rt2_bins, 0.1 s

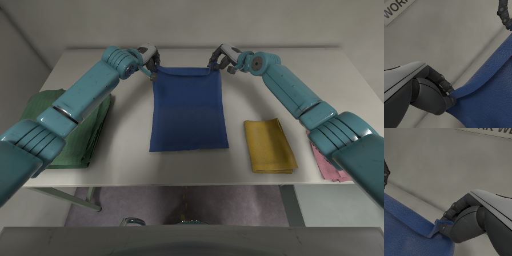R 696 -82 956, 26 51 -82, 91 16 39, 0, tips 16 43 122, 22 57 126, 4 56 125. L 691 142 955, 37 -9 -92, -90 22 -38, 0, tips 16 -43 122, 21 -59 126, 3 -57 125. Base. Head 0 57. Camera 120 0 1406, 54 0 -84, 0 -100 0

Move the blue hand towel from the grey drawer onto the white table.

0 121 128 128 126 130 128 255 128 128 128 128 128 128 128 128 128 119 128 129 129 130 130 255 128 128 128 128 128 128 128 128 128 128 128 128 128 128
